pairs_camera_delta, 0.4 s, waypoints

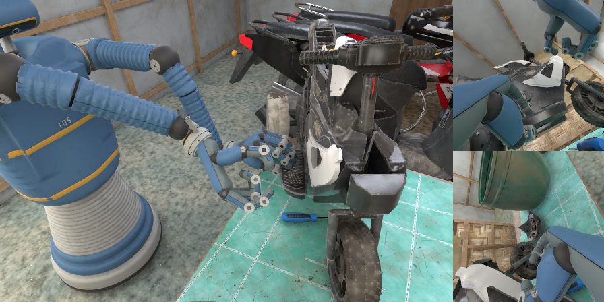R 119 70 724, 98 3 -18, -6 99 -16, 29, tips 29 37 178, 30 113 180, 11 70 120, -18 65 107. L 212 53 989, 85 47 -23, -19 69 70, 18, tips 27 -51 198, 37 -94 197, 7 -95 198, -22 -94 193. Camera 783, -8 -79 -60

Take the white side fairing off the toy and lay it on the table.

R: position x=+119 y=-4 z=-7 rotation rx=-0.3 ry=-4.1 rz=-2.4 grip=-1 thumb thumb_x=+0 thumb_y=+0 thumb_z=+0 index index_x=+0 index_y=+0 index_z=+0 middle middle_x=+1 middle_y=+0 middle_z=+0 ring ring_x=+0 ring_y=+1 ring_z=+0 | L: position x=+0 y=-1 z=-2 rotation rx=+0.3 ry=-0.4 rz=+0.4 grip=-15 thumb thumb_x=+3 thumb_y=-38 thumb_z=-15 index index_x=+0 index_y=+14 index_z=-5 middle middle_x=+0 middle_y=+5 middle_z=-2 ring ring_x=+0 ring_y=+2 ring_z=-1
